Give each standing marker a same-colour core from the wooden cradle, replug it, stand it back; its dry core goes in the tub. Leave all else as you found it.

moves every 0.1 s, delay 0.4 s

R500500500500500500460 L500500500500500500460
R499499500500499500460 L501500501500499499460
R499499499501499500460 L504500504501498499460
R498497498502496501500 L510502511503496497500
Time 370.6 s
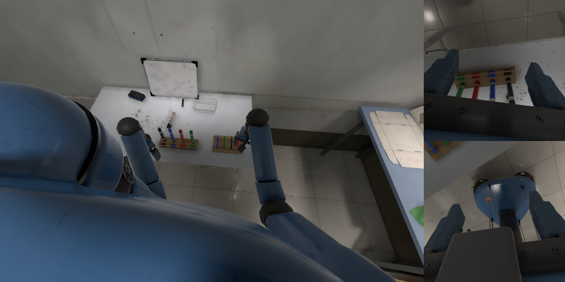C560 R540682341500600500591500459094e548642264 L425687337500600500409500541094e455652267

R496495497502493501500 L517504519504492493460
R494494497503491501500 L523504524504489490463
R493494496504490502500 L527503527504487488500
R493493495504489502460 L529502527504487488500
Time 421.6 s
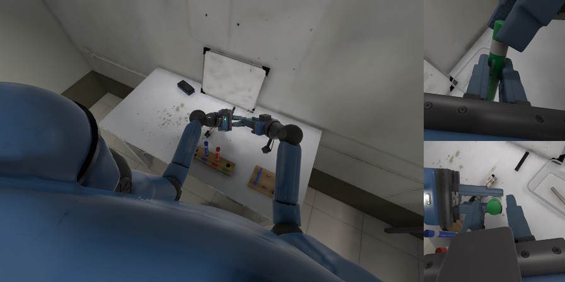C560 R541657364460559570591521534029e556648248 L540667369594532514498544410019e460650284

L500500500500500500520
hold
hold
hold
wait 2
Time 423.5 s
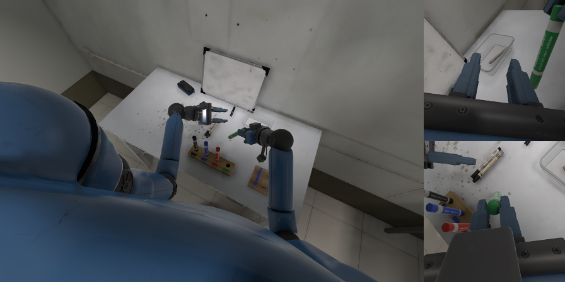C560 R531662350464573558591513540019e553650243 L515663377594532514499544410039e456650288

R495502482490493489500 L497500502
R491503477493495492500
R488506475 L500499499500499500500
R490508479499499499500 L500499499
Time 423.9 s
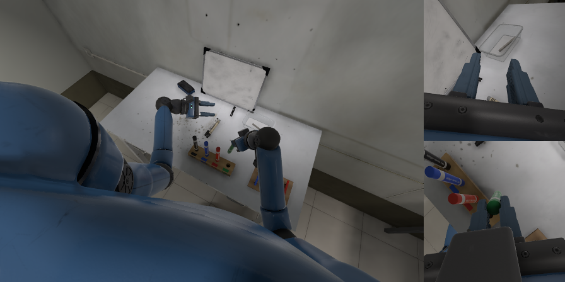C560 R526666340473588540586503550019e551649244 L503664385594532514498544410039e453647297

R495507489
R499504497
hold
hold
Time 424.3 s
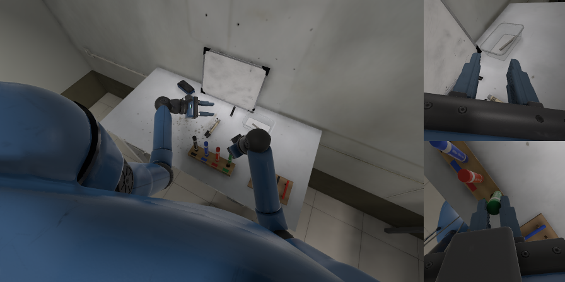C560 R522668331480593531583500555019e549650244 L502664385593532515499544410039e453647297

R499500500
hold
R500500500
R500502500
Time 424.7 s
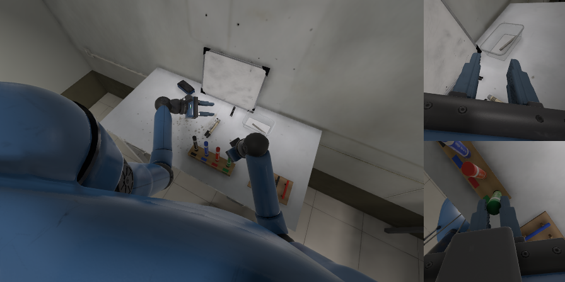C560 R521670329480593531583500555019e549650241 L502664385593532515499544410039e452647297

R500505500
R500509499
R500512499
R500512500
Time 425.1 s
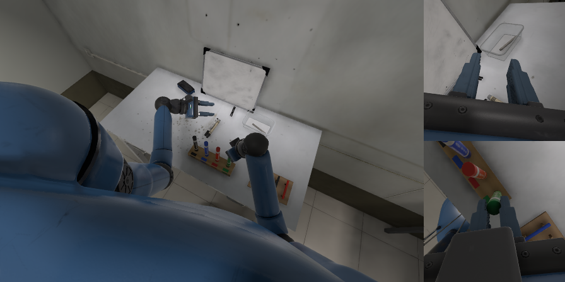C560 R521670329480593531583500555019e549650241 L502664385593532515499544410039e453647297

R500510500
R500506500
R500503500
hold
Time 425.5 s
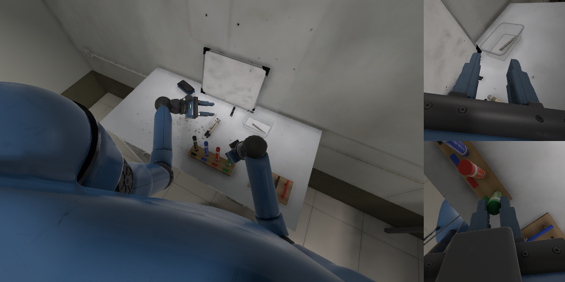C560 R521674329480593531583500555019e549650239 L502664385593532515499544410039e453647297

hold
R500500500500500500516
hold
hold
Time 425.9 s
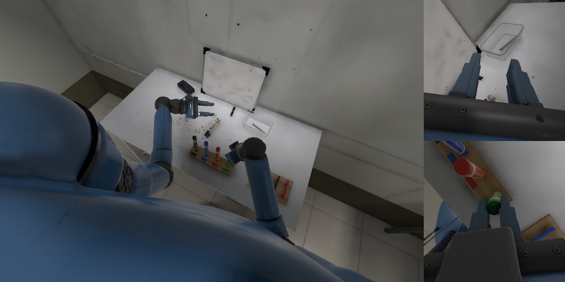C560 R521677329480593531583500555019e549651238 L502664385593532515499544410039e453647297

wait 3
R500499499
R500496499
R500493500
R500486501
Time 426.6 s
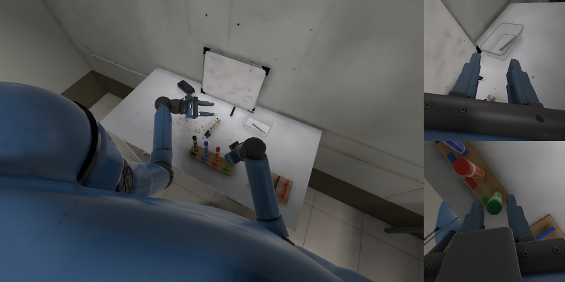C560 R521677329480593531583500555035e549651238 L502664385593532515499544410039e453647297

R498482501
R492484504
R484490507
R476493510
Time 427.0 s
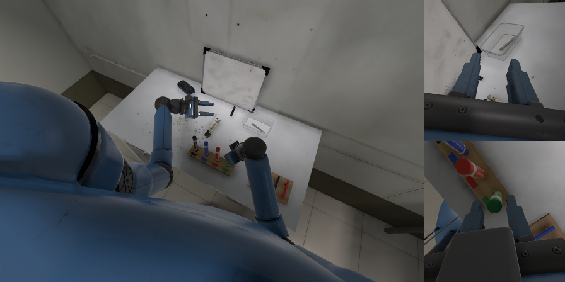C560 R521675329480593531583500555035e549651239 L502664385593532515499544410039e453647297

R473495512
R480497510
R489498506
R495498502
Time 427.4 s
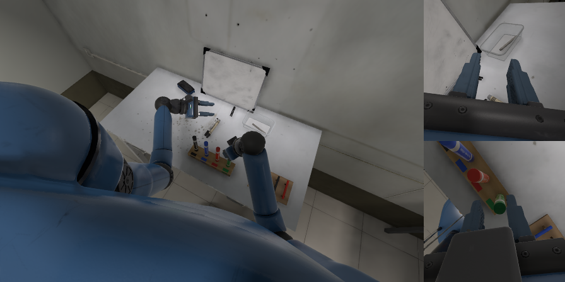C560 R517669331480593531583500555035e547650243 L502664385593532515499544410039e452647297

hold
hold
hold
R500502500
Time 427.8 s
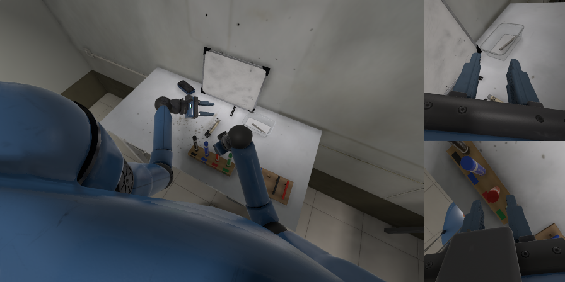C560 R508667335480593531583500555035e544648249 L502664385593532515499544410039e453647297

R499505500
R499510501
R499514502
R498516503
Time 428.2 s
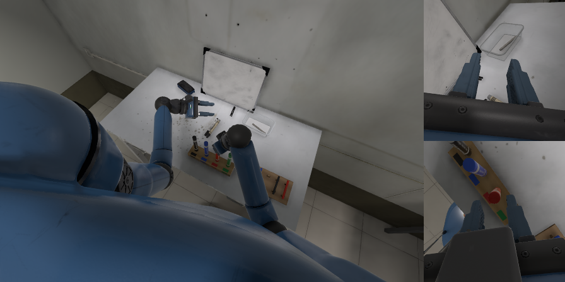C560 R508667335480593531583500555035e543648249 L502664385593532515499544410039e452647297

R498516502
R499511501
R500506501
hold
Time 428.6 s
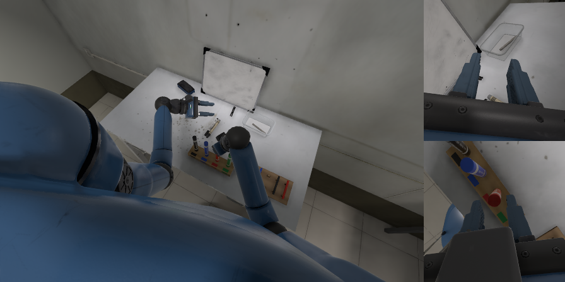C560 R507672336480593531583500555035e544648248 L502664385593532515499544410039e453647297

hold
R500499499500500500465
hold
hold
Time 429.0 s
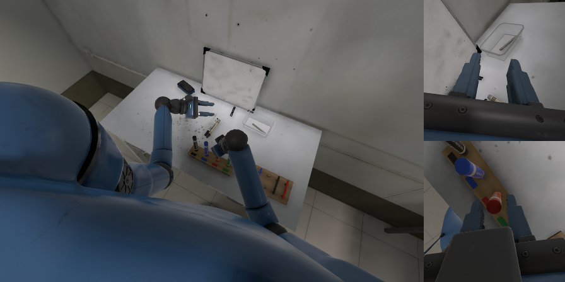C560 R507677337480593531583500555035e544648247 L502664385593532515499544410039e453647297

R500500500
hold
hold
hold
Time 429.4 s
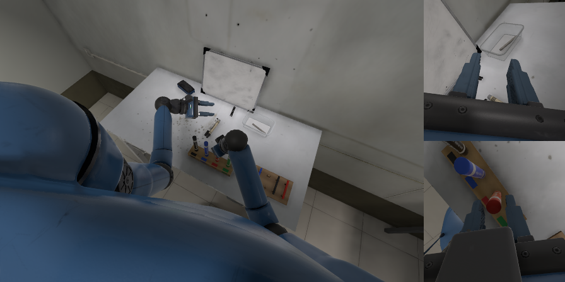C560 R507677336480593531583500555025e544648247 L502664385593532515499544410039e453647297

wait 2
R500497500
R500493500
R500485500
R500479501
R501478504500500501500
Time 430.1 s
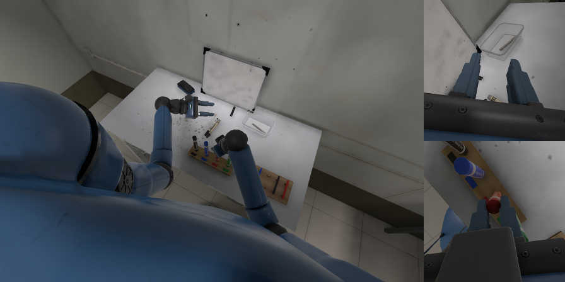C560 R507677337480593531583500555019e544648247 L502664385593532515499544410039e453647297

R504481509501501502500
R511487520504503504500 L501500500
R518493530506504507500 L504500498
R527494533508506510500 L513500492
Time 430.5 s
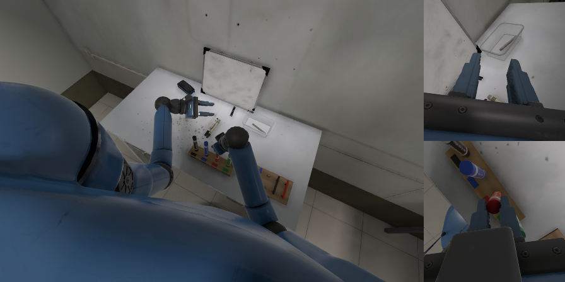C560 R507671337480593531583500555019e543648249 L502664385593532515499544410039e453647297

R535493531510507511500 L524500485
R540491526511508512500 L533499479
R541489522511508512500 L538499475
R540488520511507512500 L540499474
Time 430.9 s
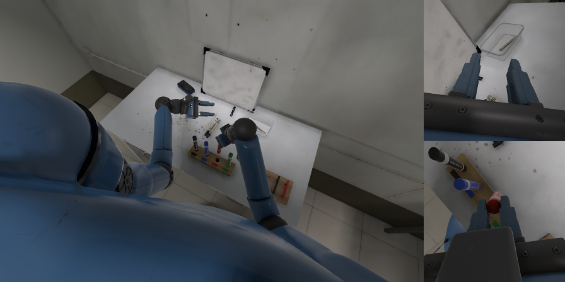C560 R513665347474589538586503552019e546646254 L504664385593532515499544410039e453648295

R537489518510507511500 L538499476
R527492514509508511500 L530499481
R516495509508507510500 L521500487
R507497505506504506500 L511500493
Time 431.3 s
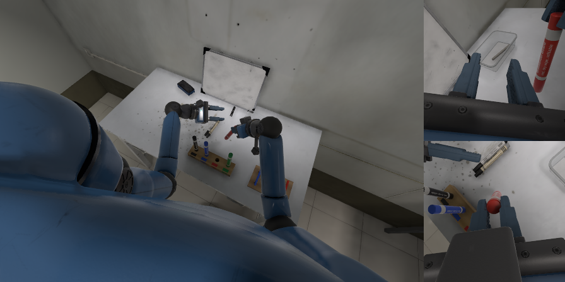C560 R531660358464575555590512543019e553647252 L518664375593533515499544410039e456650286

R501498502504502503500 L504499497
hold
hold
hold
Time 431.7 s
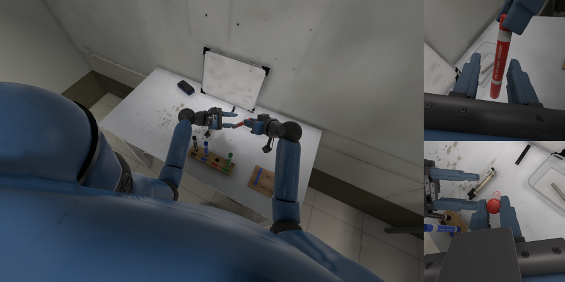C560 R541658363460563567591520536019e556648249 L530664368593533515499544410039e457651281

L501501501
L504502501
L509503502
L514505503
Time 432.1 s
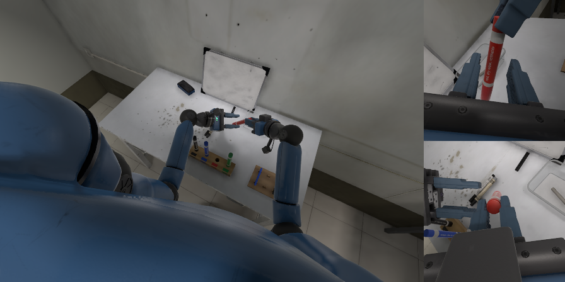C560 R541657364459559570591521535019e556649248 L531663367593532515499544410039e458651281

L517506503
L516506502
L511503502
L506501501
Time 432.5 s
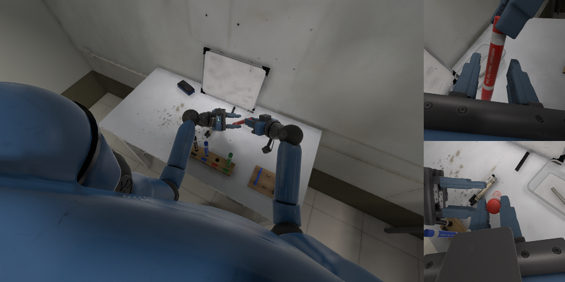C560 R541657364459559570591521535019e556649248 L534665368593532515499544410039e458651282

hold
hold
L500500500500500501461
L500500500
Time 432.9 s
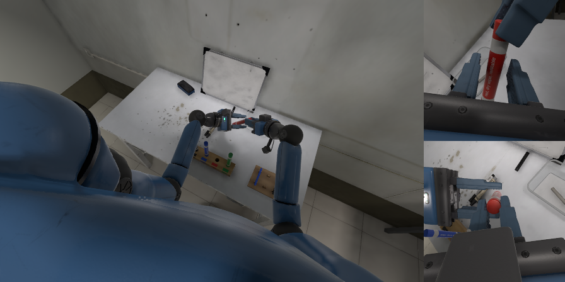C560 R541657364459559570591521535019e556649248 L540667369593532515499544410039e460650284

hold
hold
hold
hold
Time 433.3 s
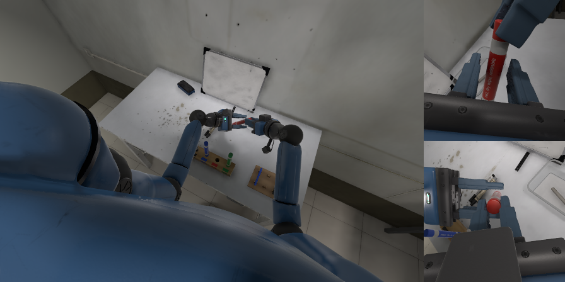C560 R541657364459559570591521535019e556648248 L540667369593533515499544410039e460650284

hold
hold
hold
hold
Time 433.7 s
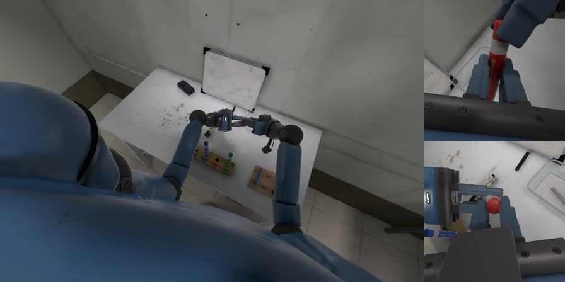C560 R541657364459559570591521535019e556649248 L540667369593533515499544410019e460650284

R501498499 L499501500
R501497498 L499502501
R503493497 L497506503
R504489495 L495510505
R504491495 L496507504
R502496497 L498504502
L499501501
R500499500
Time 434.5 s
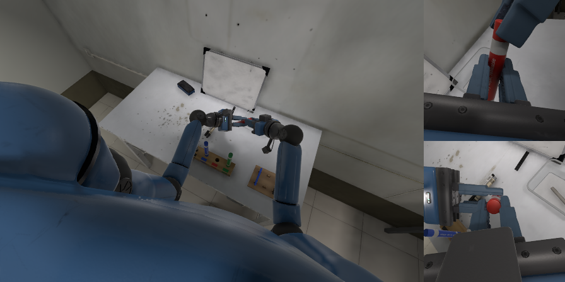C560 R542656363460559570591521535019e556649248 L540668369593533515499544410019e460650285

hold
hold
R504502499
R509505497499500500500 L501500501
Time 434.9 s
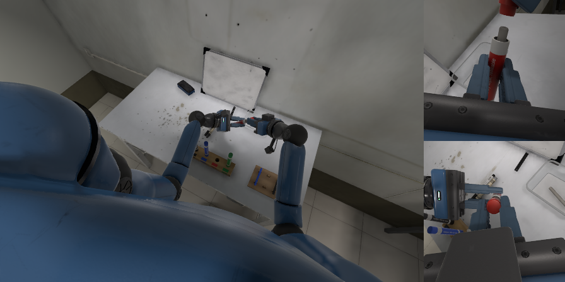C560 R543654362459559570591521535019e556649247 L539670371593533515499544410019e460650285

R518511495497501498500 L504502504503500502500
R526518493494503496500 L507503509506499505500
R526528491491504493500 L511505515508498509500
R522536491489504491500 L514508518510498512500
R517542491487505490500 L515508520512498512500
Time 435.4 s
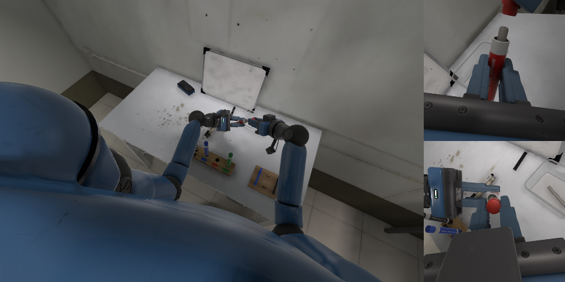C560 R545655361459560569591522535019e557649247 L539670371593533515499544410019e460650286

R514547492487505490500 L515508521512498512500
R512549492487505490500 L514507521512498513500
R513548491487505490500 L514507520512498513500
R513547491488505491500 L515507520512498512500
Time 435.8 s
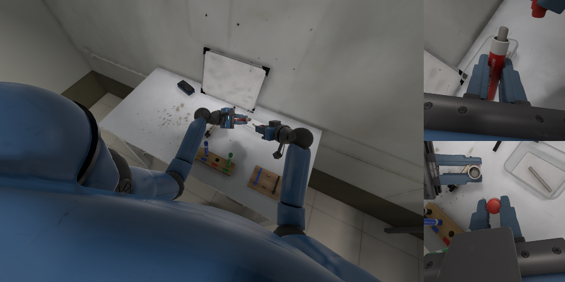C560 R555667358469571563595517528019e558649246 L543673377588542521494554416019e463649290

R513547491489504492500 L515507521512498512500
R511542492491503493500 L514507521512498513500
R508534494495502496500 L514506520512498512500
R505523497498501498500 L513505519511498511500
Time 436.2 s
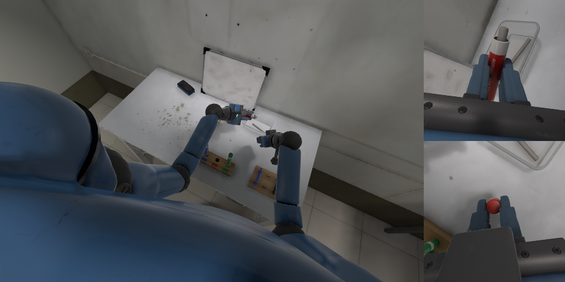C560 R562691354487587547598506517019e557648248 L551677387577554534483568429019e470646297

R502514498 L511504516509499510500
R500506499 L507502510506499507500
R500502500500500500515 L503501504503499503500
R500501500 L501500501
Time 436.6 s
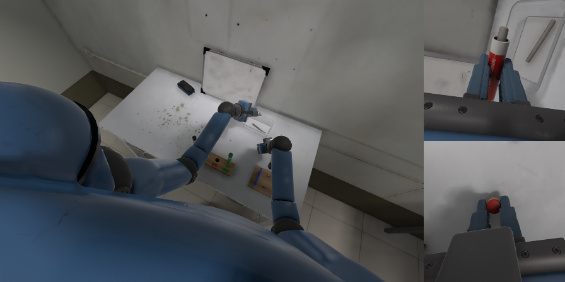C560 R566707351495593537599500513019e557648250 L557680395567559545473575440019e475643301

hold
L500500500500500500500
hold
hold
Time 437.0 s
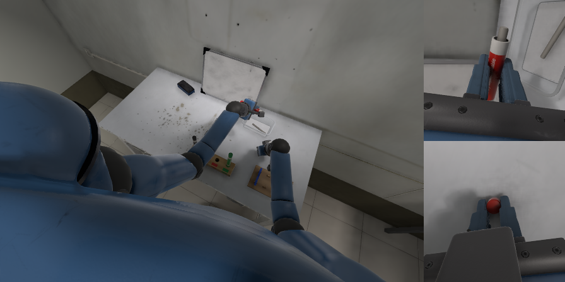C560 R566711350496593537599499513020e557648250 L560681400560561552466578447019e480640304

R500494500 L500500499501500501500
R499489500 L500501499503500504500
R500481499501501500500 L500504499506500508500
R501476496501503500496 L501506499509499512500
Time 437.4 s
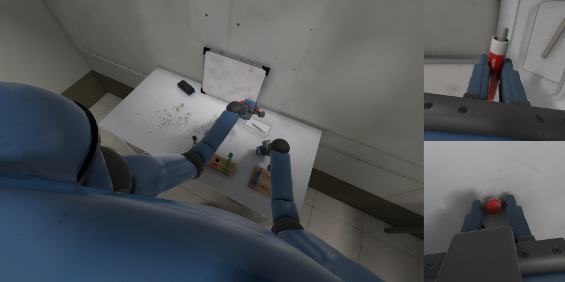C560 R566711350496593537599499513034e557648250 L560681400560561552466578447019e480640304

R504481486500507500500 L501506498510499514500
R506489474500510501500 L502505498511499515500
R509495462501512500500 L502505498512499515500
R512498453501513500500 L502505498512499515500
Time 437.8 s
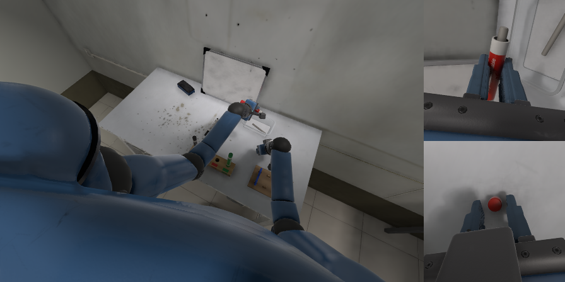C560 R567705350497593538599499511034e557648248 L561682400554562556459578453019e481641302

R513499448501513500500 L501506498511499515500
R512498448501513500500 L501505498511499515500
R512498449501513500500 L501505498511499515500
R512499449501513499500 L501505499511499516500
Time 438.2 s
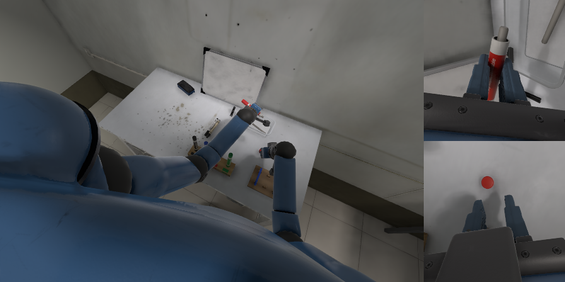C560 R569700337502592538600499496030e554651233 L561685399539562568443574465019e485640300

R512499449501513499500 L500503500511499516500
R512499449501513500500 L500501500511499515500
R511499451501512500500 L499499500511499514500
R510498456501511500500 L498498501510499513500
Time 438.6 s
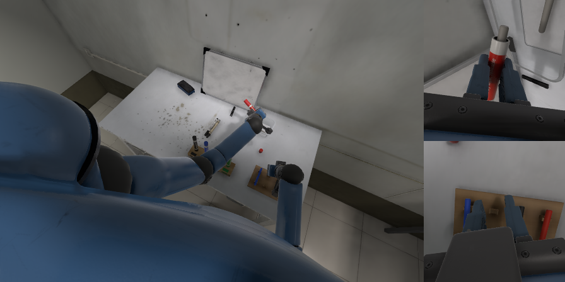C560 R575699314510592539597500476030e550651211 L562688398525557578427564476019e490638300

R507499470501508500500 L499498501507500510500
R504500484500504499500 L499499500504500505500
R502500494 L499500500501500502500
hold
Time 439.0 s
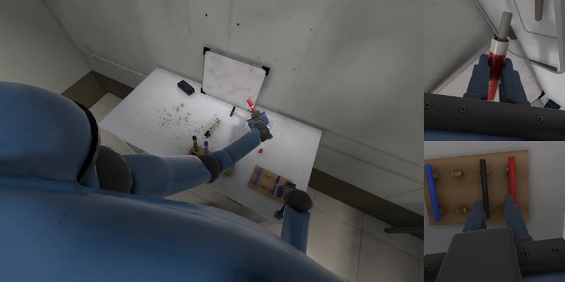C560 R579699294516591538592500460030e543648196 L562689399513548587416551484019e495636300

hold
hold
R499501500500500500494
R498503500
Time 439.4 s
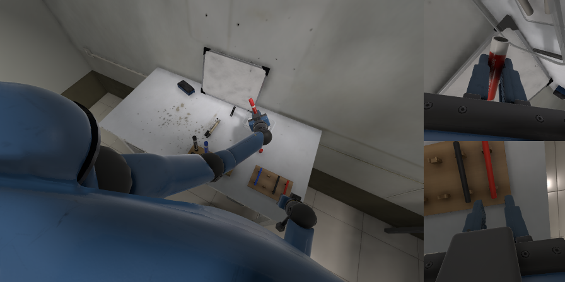C560 R581698285520591537588500453030e539644189 L562688399509543590411544487019e497634300

R499507501
R500511502500501500500
R501514503
R502517503
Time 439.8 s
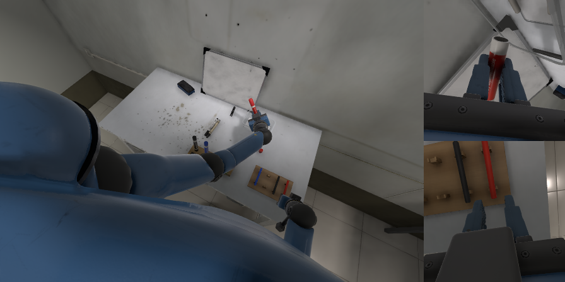C560 R581699285520591537588500453030e539644189 L561688399508543590411544487019e497634300

R502516503
R501512502
R500507501
R500504501
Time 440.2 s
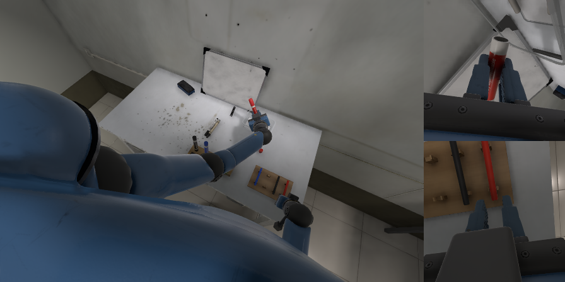C560 R581703286520591537588500452024e540645190 L561688399508543590411544487019e497634300

hold
hold
R500500500500500500484
hold
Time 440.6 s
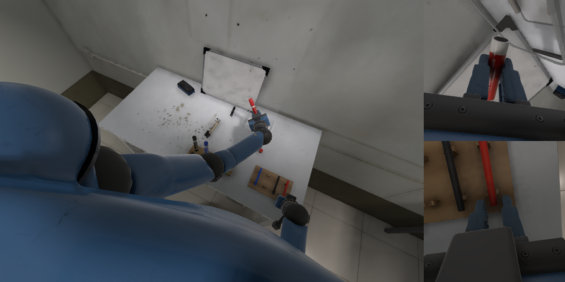C560 R581709287520591537588500452024e540645192 L561688399508543590411544487019e497634300

hold
hold
hold
hold
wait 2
